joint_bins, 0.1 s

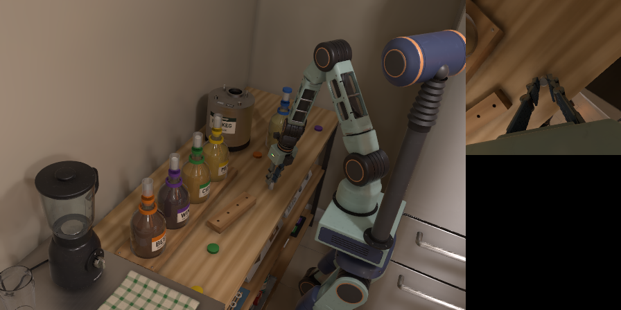R joints 27 35 -1 132 36 2 -36, 389 -192 51, 19 -9 -98, -47 -88 -1, 21. Torso joints 404. Base. Camera -106 1317 1219, 34 -75 -56, -88 -47 9

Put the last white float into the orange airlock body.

123 125 124 129 128 131 129 33 128 128 128 128
